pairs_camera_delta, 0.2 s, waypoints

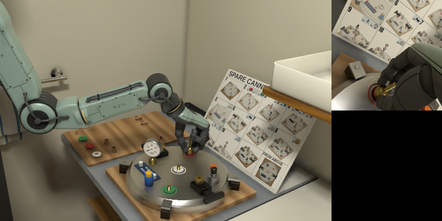R 82 121 1228, -3 91 41, 93 -13 35, 14, tips 19 38 148, 32 73 150, 8 70 149, -14 52 67. Base. Camera 696, 3 -91 -41

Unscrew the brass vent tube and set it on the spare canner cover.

position x=+2 y=-1 z=+2 rotation rx=+1.1 ry=-27.4 rz=-12.3 grip=-14 thumb thumb_x=+4 thumb_y=+23 thumb_z=-8 index index_x=-3 index_y=-15 index_z=-5 middle middle_x=+0 middle_y=-10 middle_z=-4 ring ring_x=+0 ring_y=+0 ring_z=+0
